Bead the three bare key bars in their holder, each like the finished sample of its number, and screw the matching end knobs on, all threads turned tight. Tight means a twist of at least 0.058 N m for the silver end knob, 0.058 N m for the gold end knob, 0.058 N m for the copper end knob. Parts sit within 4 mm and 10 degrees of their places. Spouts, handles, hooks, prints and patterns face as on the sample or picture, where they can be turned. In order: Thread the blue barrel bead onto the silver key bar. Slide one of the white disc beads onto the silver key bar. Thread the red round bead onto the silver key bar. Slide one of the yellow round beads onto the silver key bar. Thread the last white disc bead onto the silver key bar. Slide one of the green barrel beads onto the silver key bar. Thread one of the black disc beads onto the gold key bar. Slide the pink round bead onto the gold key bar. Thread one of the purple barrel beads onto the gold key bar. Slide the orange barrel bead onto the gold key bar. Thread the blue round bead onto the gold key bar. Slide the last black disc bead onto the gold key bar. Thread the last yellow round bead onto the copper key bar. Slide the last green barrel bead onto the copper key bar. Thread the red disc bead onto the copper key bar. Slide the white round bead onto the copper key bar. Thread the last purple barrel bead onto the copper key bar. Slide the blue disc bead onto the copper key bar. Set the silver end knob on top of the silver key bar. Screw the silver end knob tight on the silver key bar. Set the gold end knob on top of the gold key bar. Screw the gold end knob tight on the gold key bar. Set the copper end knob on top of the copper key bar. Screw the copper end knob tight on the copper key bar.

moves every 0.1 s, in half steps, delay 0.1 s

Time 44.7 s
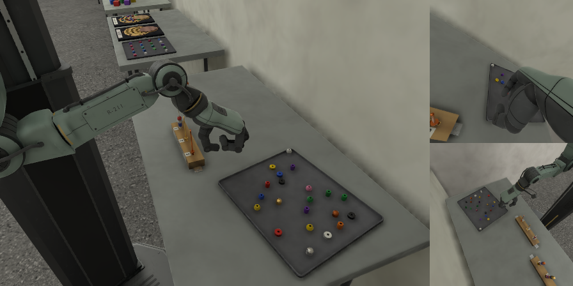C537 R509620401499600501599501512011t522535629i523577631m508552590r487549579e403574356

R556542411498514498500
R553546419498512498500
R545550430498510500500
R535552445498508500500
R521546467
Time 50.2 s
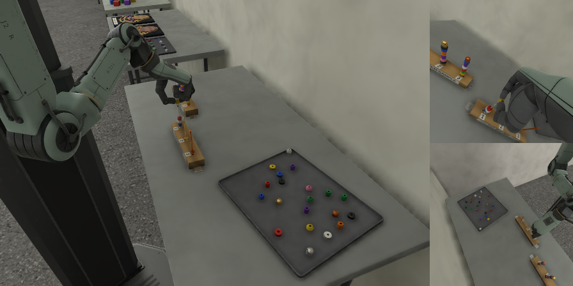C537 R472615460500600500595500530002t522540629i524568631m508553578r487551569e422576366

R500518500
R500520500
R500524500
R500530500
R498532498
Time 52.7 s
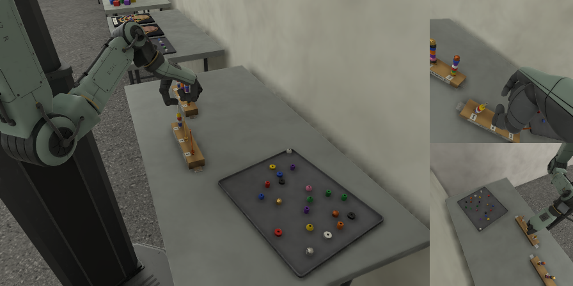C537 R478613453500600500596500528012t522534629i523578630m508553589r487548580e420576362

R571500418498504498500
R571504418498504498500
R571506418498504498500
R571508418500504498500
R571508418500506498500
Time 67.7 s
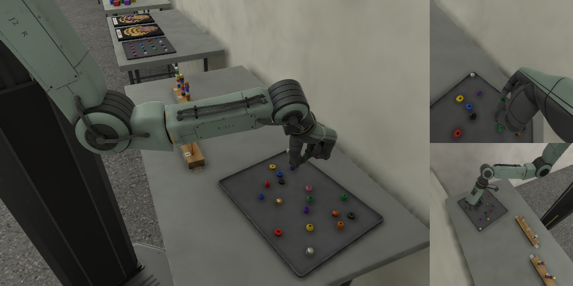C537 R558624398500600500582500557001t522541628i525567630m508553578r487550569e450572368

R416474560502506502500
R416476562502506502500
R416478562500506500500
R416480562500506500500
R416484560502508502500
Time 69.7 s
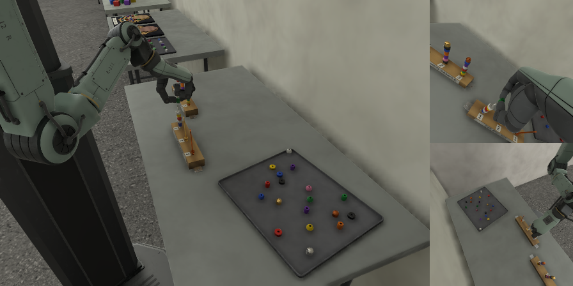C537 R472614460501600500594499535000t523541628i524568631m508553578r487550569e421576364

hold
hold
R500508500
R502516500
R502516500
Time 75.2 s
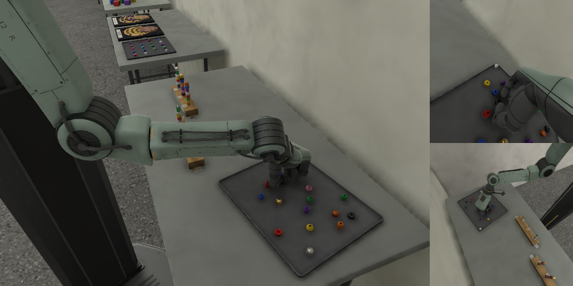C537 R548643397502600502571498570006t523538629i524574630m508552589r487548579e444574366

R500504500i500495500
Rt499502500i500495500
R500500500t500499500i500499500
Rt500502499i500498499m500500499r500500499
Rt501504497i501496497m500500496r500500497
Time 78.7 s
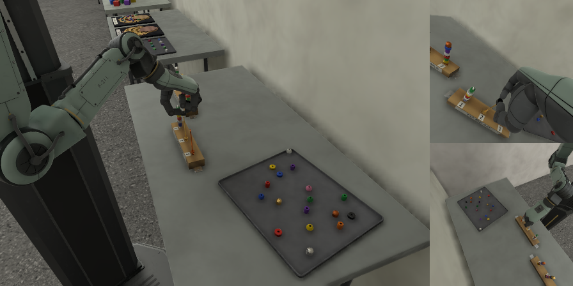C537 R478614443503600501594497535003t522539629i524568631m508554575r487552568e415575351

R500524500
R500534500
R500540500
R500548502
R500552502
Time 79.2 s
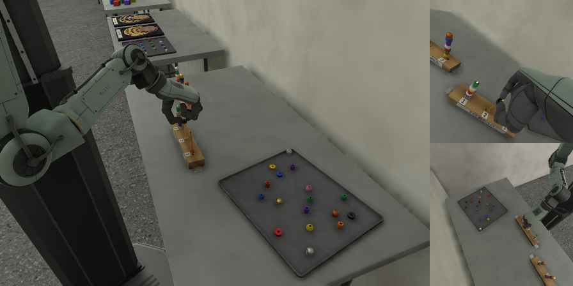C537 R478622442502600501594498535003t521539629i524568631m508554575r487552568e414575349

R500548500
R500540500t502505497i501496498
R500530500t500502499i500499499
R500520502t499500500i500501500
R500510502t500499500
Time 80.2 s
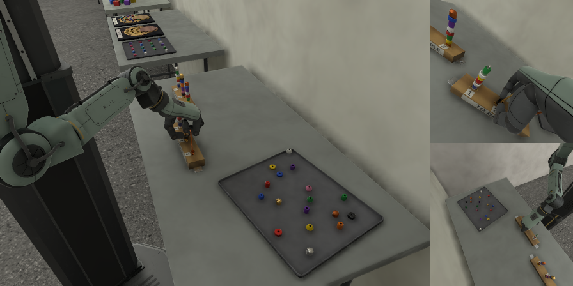C537 R478636443502600501594497535007t521537629i524572631m508554577r487551569e414575349

Rt501500500m499500507r500499506
R500498500m499500505r500498505
R500492500m500500503r500498504
R500480498m500500502
R500464498
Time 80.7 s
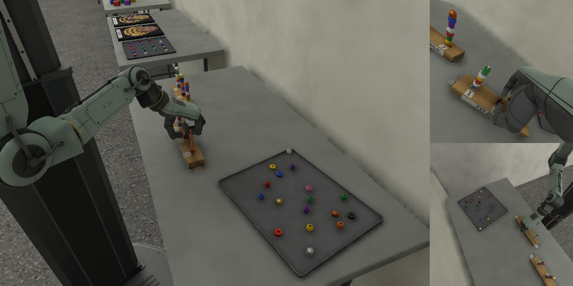C537 R478635443503600501594497535010t522535629i523578631m508552588r487548578e414575349

R500444500m500500501r500500501
R502426500
R513418494
R527422484
R552448467
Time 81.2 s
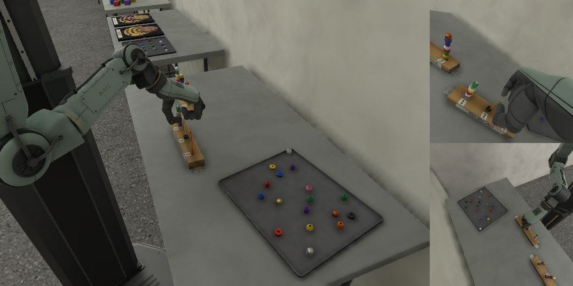C537 R480619442503600501594497535010t522535629i523578631m508552589r487548580e414575350

R572478454
R583496448
R585504448500502500500
R585508446
R587510447
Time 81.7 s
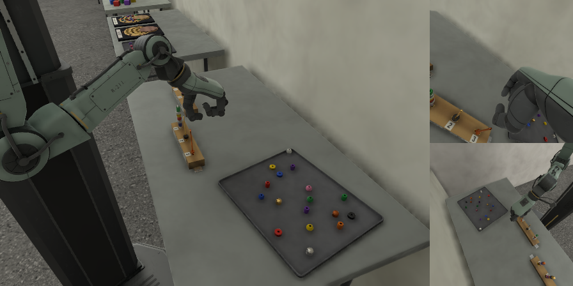C537 R498612430501600501594498535010t522535629i523578631m508552589r487548580e412575355

R587514445498502500500
R587518445
R587520447
R587520447
R585522446
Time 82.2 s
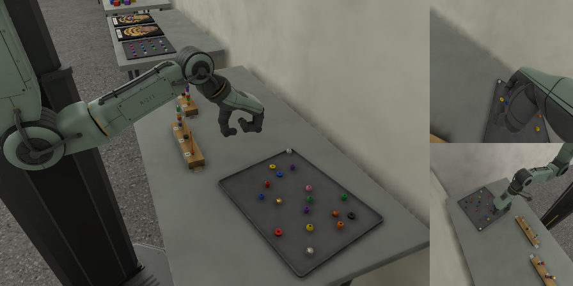C537 R522616415501600501594499534010t522535629i523578631m508552589r487548580e419576364

R585526446
R585530448498502500500
R585532448
R582536450
R578540451
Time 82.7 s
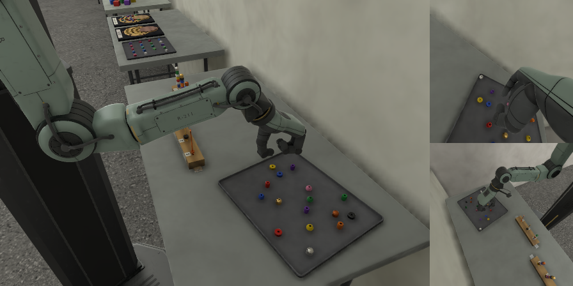C537 R546623400500600500594500533010t522535629i523578631m508552589r487548580e435575368

R569546456
R556550464500502500500
R538548477
R520540489
R507526497
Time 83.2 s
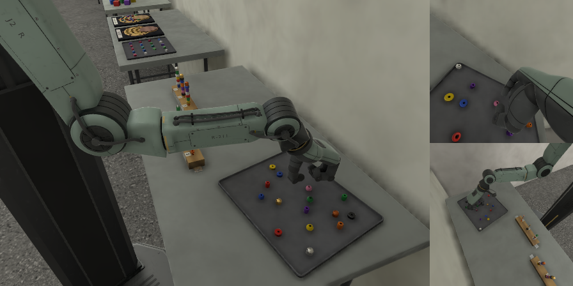C537 R563636389499600501594501533010t522535629i523578631m508552589r487548580e451572367

hold
hold
hold
R506510503
R509520505t500501500i500498500
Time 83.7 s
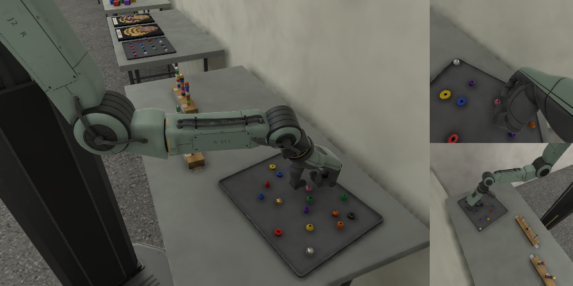C537 R564639389500600500595500532010t522535629i523578631m508552589r487548580e452572367

R508524503t500504500i501495500
R502524500
R498518500t500503500i501495500
R498510500t500502500i500495500
Ri500495500
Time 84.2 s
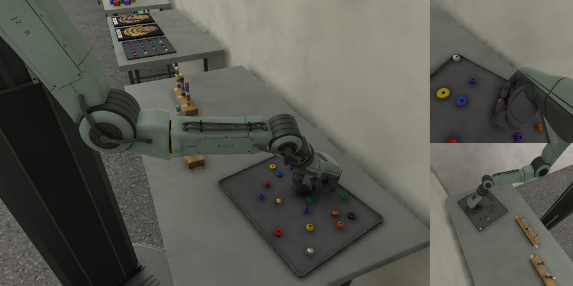C537 R565645390500600500595500533004t522539629i524573631m508552589r487548580e454571368

Rt500497500i500499500
Rt500500499i500498499m500500499r500500499
Rt500502498i500498498m500500496r500500496
R500500500t500504498i500496498
Rm500500496r500500496
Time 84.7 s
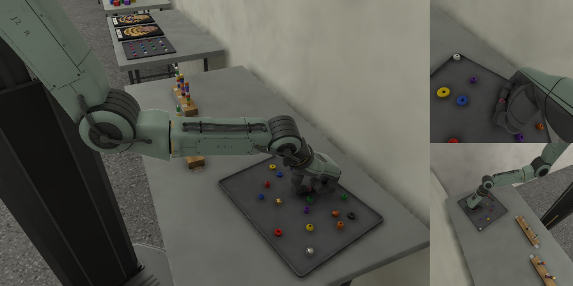C537 R565645390500600500595500532003t522539628i524569630m508552588r487548578e454571368

Rm500500496r500500497
Rt501503499m500500496r500500497
R500494500m500500496r500501497
R500482500t501504499i501497499m500500497r500501497
R498466502m500501497
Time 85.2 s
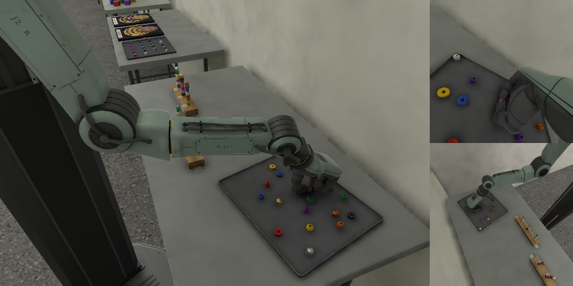C537 R565645390500600500595500532002t522540628i524568630m508552581r487548573e454571368

R487448508r500501498
R471436518
R451436529
R435440541500498502500
R426448547
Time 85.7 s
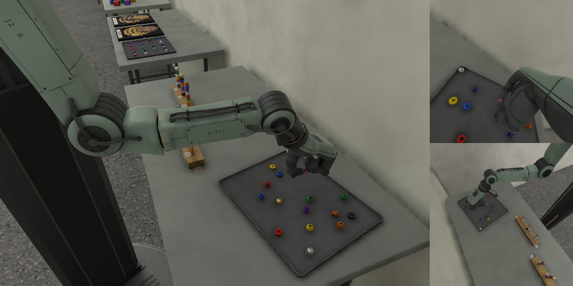C537 R559631393500600500595500532002t523540628i525569631m508553578r487550570e446573368

R420456548
R418462550
R415468552
R413472552500498502500
R413476553
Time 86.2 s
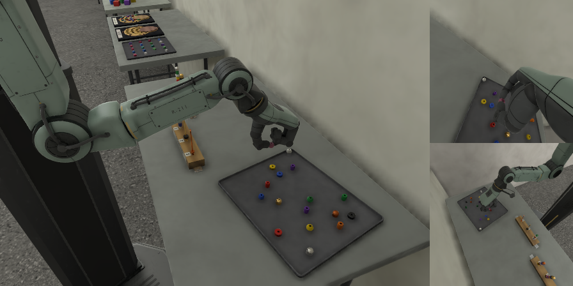C537 R537618407500600500594500533002t523540628i525569631m508553578r487550570e429576367

R413478553
R413482553
R413484555
R413486555
R413490553
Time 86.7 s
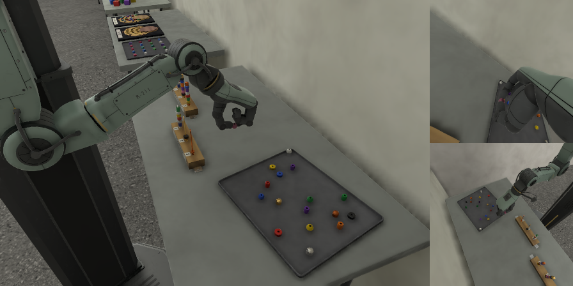C537 R516613420500600499594500533002t523540628i525569631m508553578r487550570e416576362

R411492553502498500500
R411498555
R413502555
R420508548
R433514542500498502500
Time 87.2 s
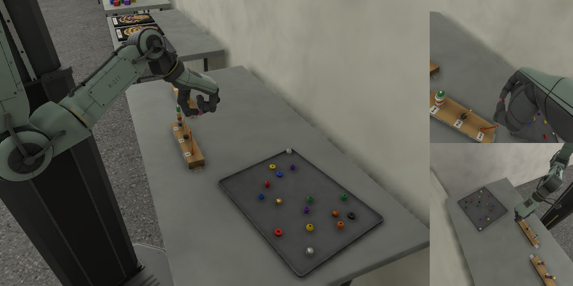C537 R489611436501600500594499534002t523540628i525569631m508553578r487550570e414575354

R455522530
R475522516
R489516506
Ri500496498r500501499
hold
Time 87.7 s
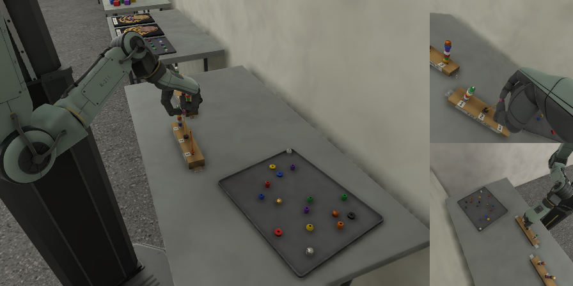C537 R478615443501600499594500535002t523540628i525569631m508553578r487550570e415575352

hold
R497504504
R497508504
R497510504
R498510502
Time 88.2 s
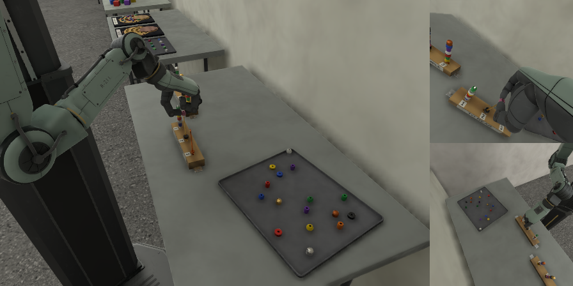C537 R478616443500600500594500535002t523540628i524569630m508553578r487551569e415575352

R500514500
R500520498
R500528500
R500536500
R500542500
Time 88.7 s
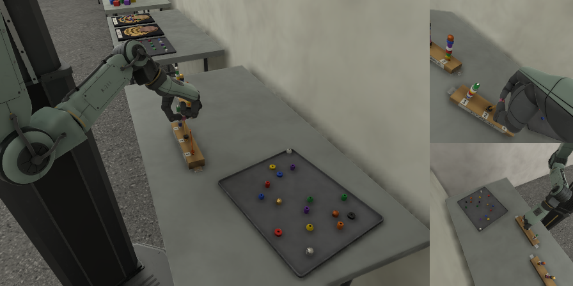C537 R478621443500600500594500535002t523540628i524569630m508553578r487551569e415575351

R500546500
R500542500
R500536500t500502500
R500526500t500501500i500499500
R500518500t500499500i500501500
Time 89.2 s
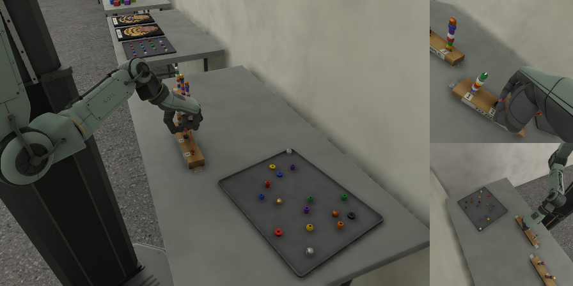C537 R478632443500600500594500535002t523540628i524568630m508553578r487551569e415575351

R500510500
Ri500501500
Rt500499500i500502500
Rt500497500i499504500
Rt500495500i499504500
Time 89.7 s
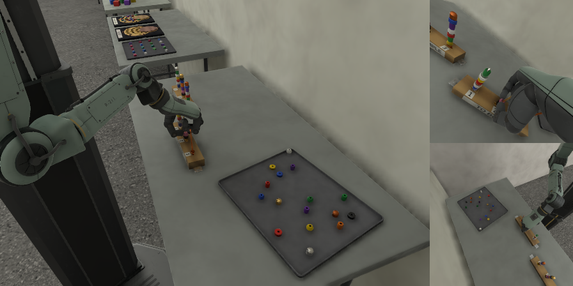C537 R478635443500600500594500535004t523539629i524570631m508553578r487551569e415575350

Rt500497500
Rt500499500
R500496500t500501500
R500492500
R500480500
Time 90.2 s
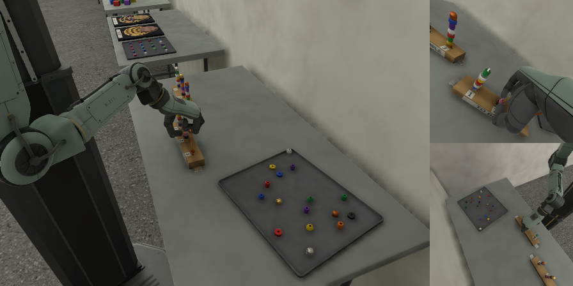C537 R478635443500600500594500535009t522535629i524574631m508553578r487551569e415575350

R500464500
R500440500i500502500m500499504r500499504
R500422498m500499506r500498505
R522420491i500502500m500500507r500499506
R547432481m500500506r500499506
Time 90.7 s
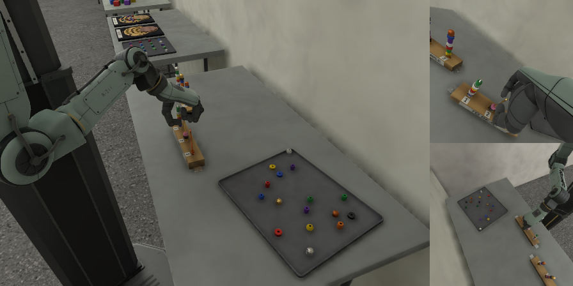C537 R478622443500600500594500535009t522536629i524575631m508552582r487550572e415575351

R571458470m500500505r500499505
R588484465
R597502460500502500500r500500502
R601510459
R602516457m500500501
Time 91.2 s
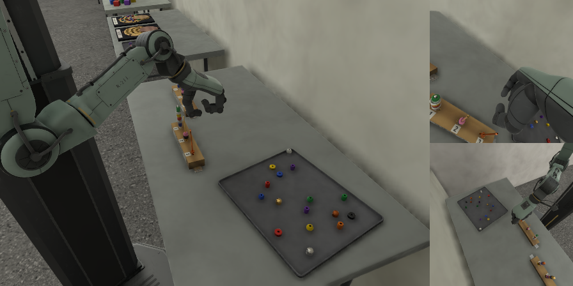C537 R498612435499600500594501535009t522536629i524576631m508552589r487548579e415576358

R600518457
R599522459
R599526459498502498500
R597530460
R597534460500502498500
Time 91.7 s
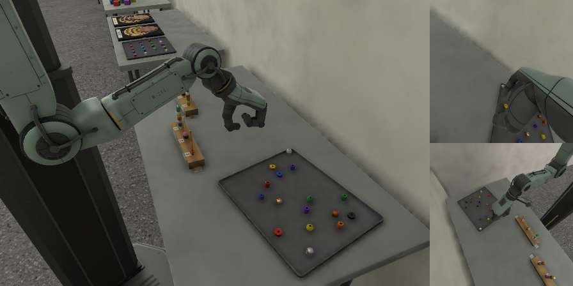C537 R525618423499600500594501534009t522536629i524576631m508552590r487549579e425576367

R595540460500502498500
R591546461
R582552466
R567556474
R545554483498502498500
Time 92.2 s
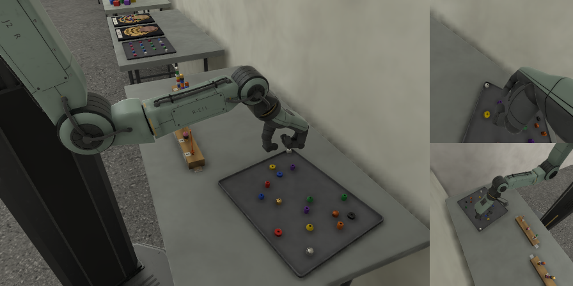C537 R550629413499600500594501533009t522536629i524576631m508552590r487549580e442574372

R524544491
R507528497
hold
hold
hold
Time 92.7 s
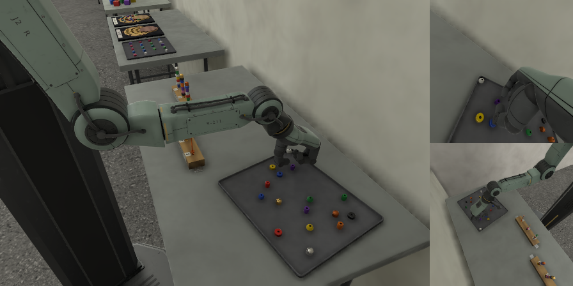C537 R557638410499600500595501533009t522536629i524576631m508552590r487549580e448573372

R506512503
R509522505t500502500i500498500
R508524503t500505500i501495500
R502522500
R500518500i501495500
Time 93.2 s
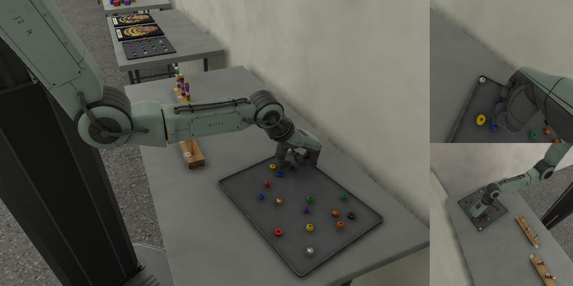C537 R558641410500600500595500532008t522537628i524575631m508552590r487549580e450572373

R500512500i500495500
Ri500495500
Rt500499499i500499499
Rt500500499m500500497r500500498
Rm500500496r500500496
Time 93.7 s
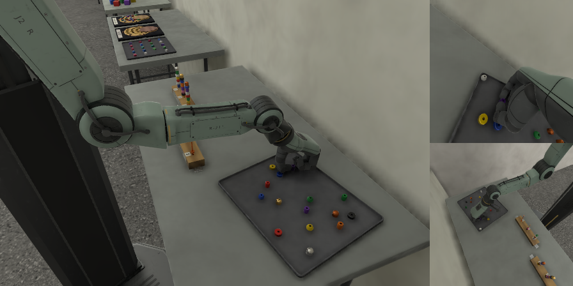C537 R558645410500600500595500532001t522540629i525568631m508552590r487549580e450572373

Rt500503500i500498500
Rm500500496r500500497
R500496500r500501497
R500484500i500497499m500500497
R498468502t500503499
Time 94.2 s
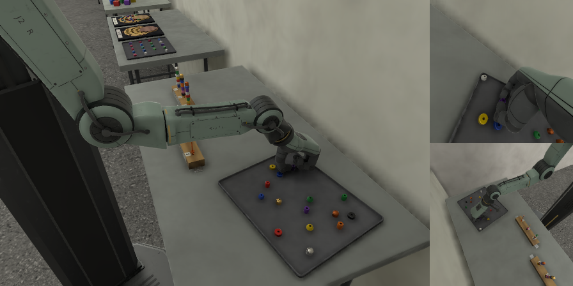C537 R558645410500600500595500532001t522541628i524569631m508552584r487549574e450572373

R487450506r500500499
R472436510i501497499m500500499
R453432517t501503499
R435434527i501496498m500501498r500501499
R422444531t501504499m500501498r500501498
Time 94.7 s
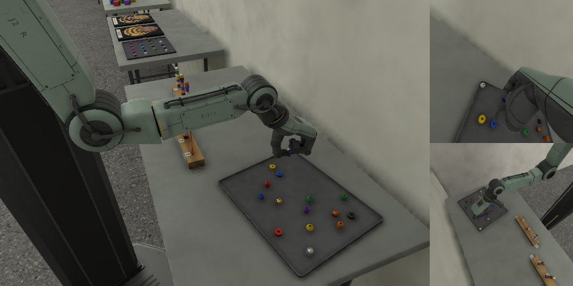C537 R553630413500600500595500532000t522541628i525568631m508552582r487549573e443574372

R418452534500498502500i500496498m500501498
R414460535m500500498r500500498
R412466535
R410470535
R409474537502498502500
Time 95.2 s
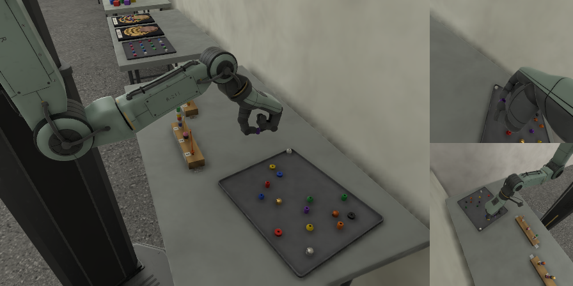C537 R532618421500600500594500533000t522541629i524568631m508553579r487550570e428576368

R407478538
R407482538
R407486538
R405490538500498502500
R405494538
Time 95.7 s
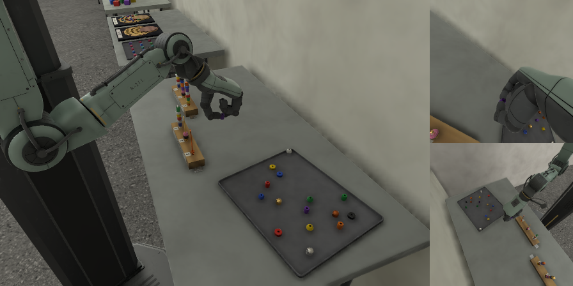C537 R505611432500600500594500533000t522541629i524568631m508553578r487550570e417576361

R407500538
R418508534
R431514528
R453522519500498502500
R472526512
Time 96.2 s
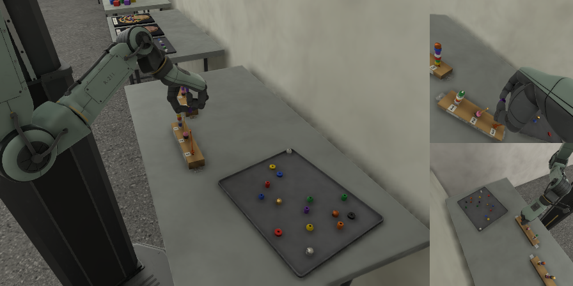C537 R482612441501600500594500534000t522541629i524568631m508553578r487550570e415575353

R487516506
hold
hold
hold
R500502502
R499506504
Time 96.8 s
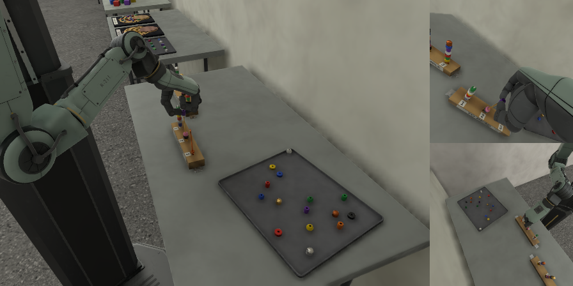C537 R478615443500600500594500535000t522541629i524568631m508553578r487550570e415575352

R499508504
R500508502
R500506500
hold
hold
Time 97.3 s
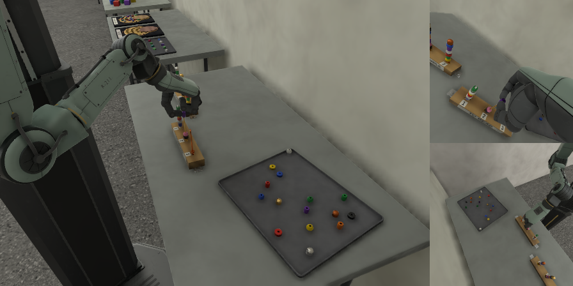C537 R478617443500600500594500535000t522541629i524568631m508553578r487550570e416575352

hold
R500510500
R500522500
R500534500
R500540500
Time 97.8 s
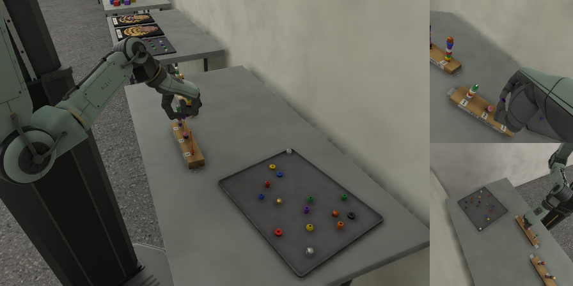C537 R478619443500600500594501535000t522541629i524568631m508553578r487550570e415575352

R500544500
R500540500t500503499
R500532500t500501500i500499500
R500522500t500499500i500501500
hold
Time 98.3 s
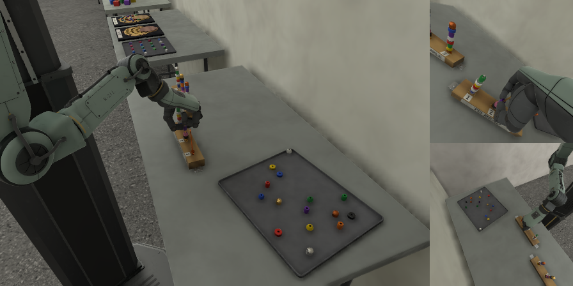C537 R478629443500600499594501535000t522541629i524568631m508553578r487550570e415575351

R500502500t500499500i500501500
Rt500499500i500501500
Rt500497500i499503500
Rt500494499i499507499m500499503r500499503
Rt500496499m500499507r500499506
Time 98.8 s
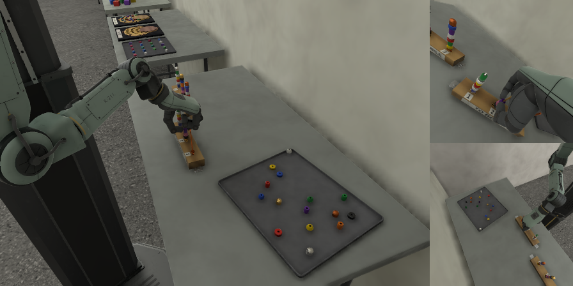C537 R478631443500600500594500535004t522539629i524570631m508553578r487550570e415575351

Rt500499500m500500507r500499507
R500498500t500502500m500500507r500499506
R500494500
R500482500r500500502
R500466500m500500501
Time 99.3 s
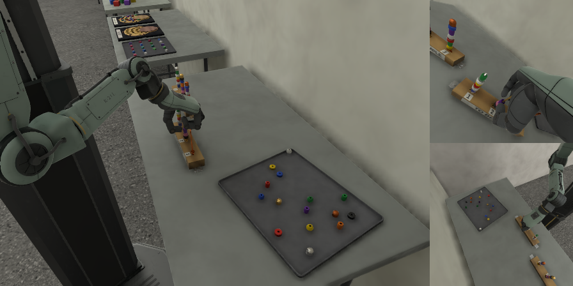C537 R478631443500600500594500535009t522536628i523576630m508552587r487549578e415575351

R500444500r500500501
R502422498
R523430479500500500500
R556452454
R572476436
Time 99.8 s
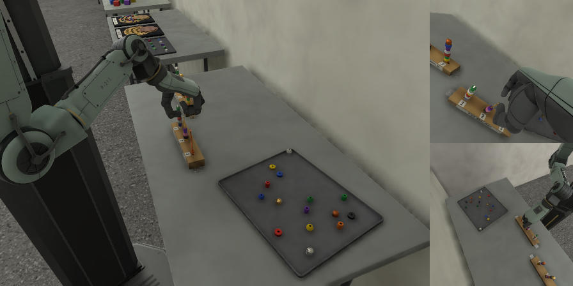C537 R480615442500600500594500535008t522537628i523576630m508552589r487548580e415575351

R575492433
R572500436
R572504436
R575506435
R577508431500502498500
